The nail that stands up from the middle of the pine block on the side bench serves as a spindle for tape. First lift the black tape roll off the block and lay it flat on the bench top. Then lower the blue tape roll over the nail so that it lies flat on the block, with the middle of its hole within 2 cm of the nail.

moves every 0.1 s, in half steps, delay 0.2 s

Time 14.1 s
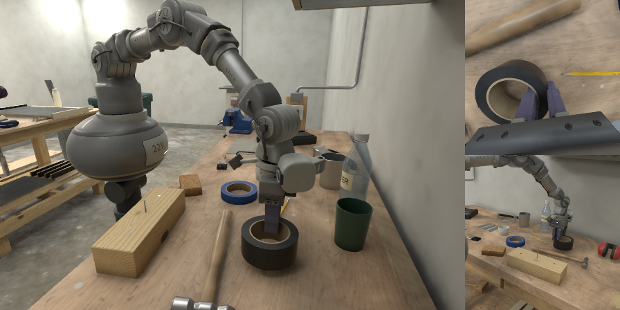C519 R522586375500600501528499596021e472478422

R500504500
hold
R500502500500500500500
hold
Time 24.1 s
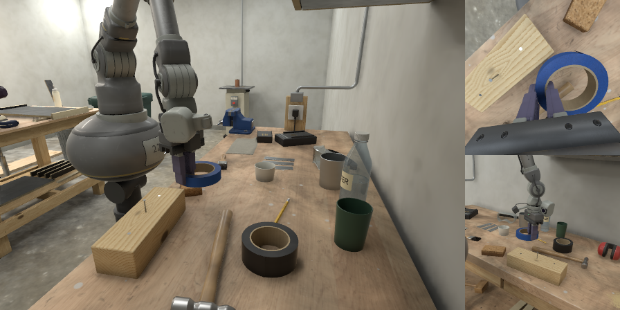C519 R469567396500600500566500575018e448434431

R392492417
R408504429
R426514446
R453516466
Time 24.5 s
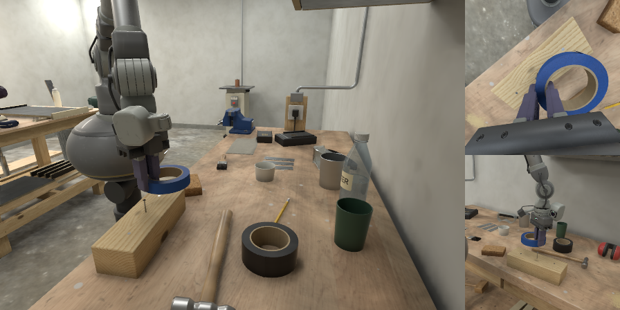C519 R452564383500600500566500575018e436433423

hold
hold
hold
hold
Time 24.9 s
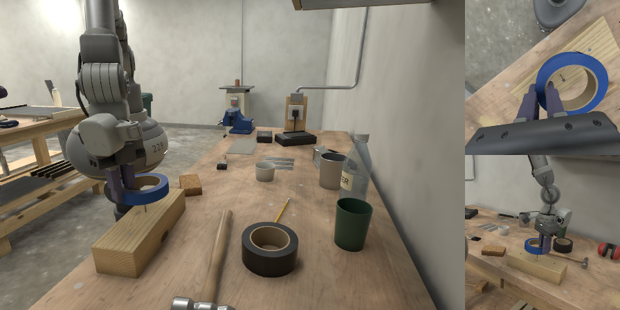C519 R442566376500600500566500575018e431435418

R498520500
R500538500
R500554500
R500556500
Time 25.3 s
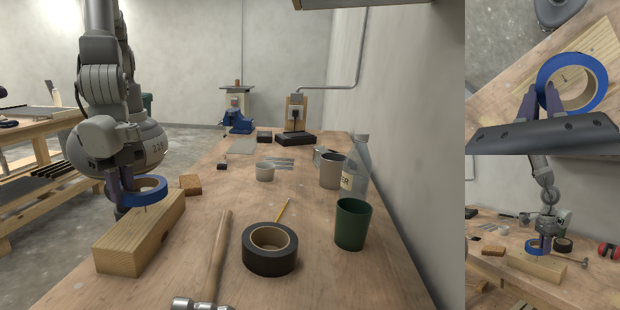C519 R442568376500600500566500575018e431436418

R500548502
R500540502500500500524
R500524500
R500514500
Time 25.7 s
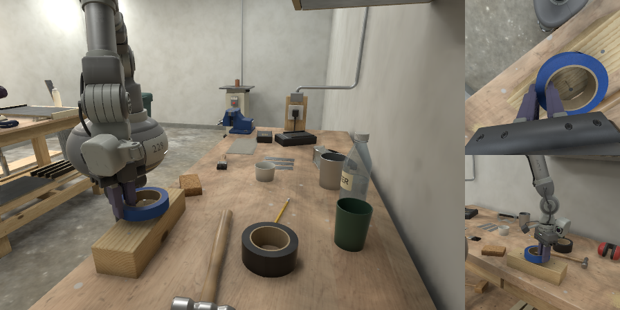C519 R442576375500600500566500575018e432441413

R500504500
hold
hold
hold
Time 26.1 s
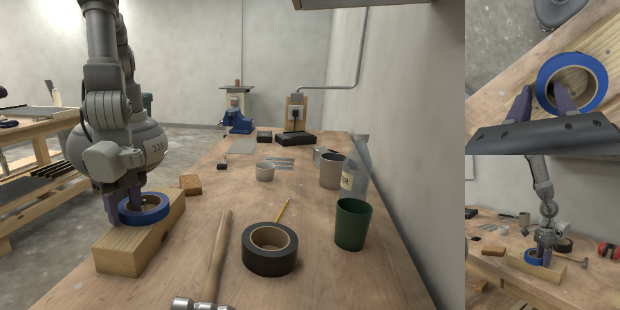C519 R442578375500600500566500575042e432444412

hold
R500472500
R500442500500500500540
R498408502500500500540
R497388509500500500540
R494384513500500500540
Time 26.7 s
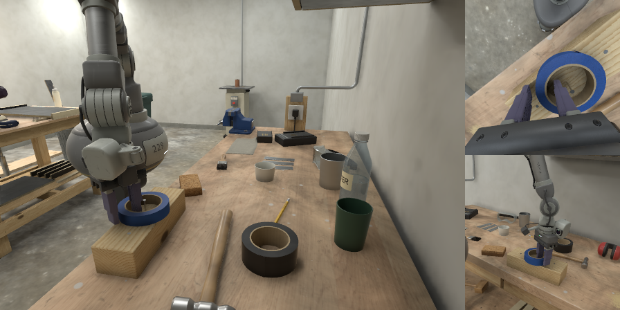C519 R442576375500600500566500575042e432442413

R493388517500500500540
R492404522500500500520
R492422522
R495450515
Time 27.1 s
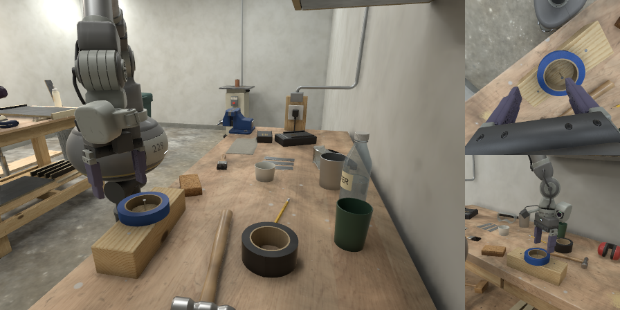C519 R442559377500600500566500575082e429430423

R495472509
hold
hold
hold
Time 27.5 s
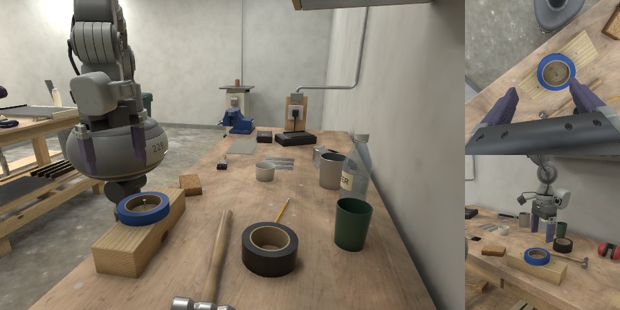C519 R441549379500600499566500575094e426424430

hold
hold
hold
hold
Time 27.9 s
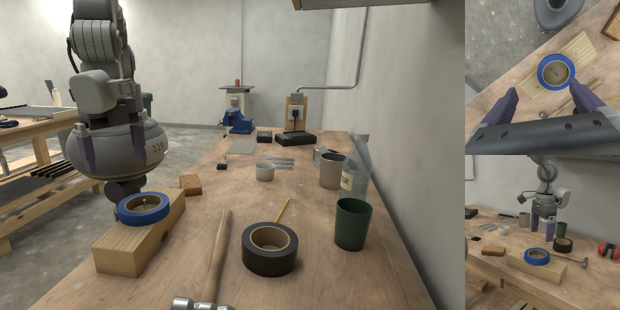C519 R440548379500600500566500575094e426423431

hold
hold
hold
hold
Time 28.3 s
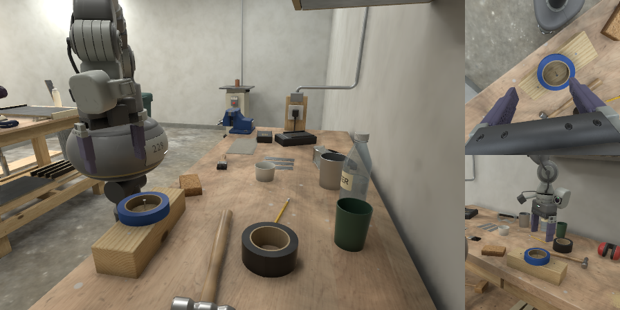C519 R440548379500600500566500575094e426424430

hold
hold
hold
hold
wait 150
done
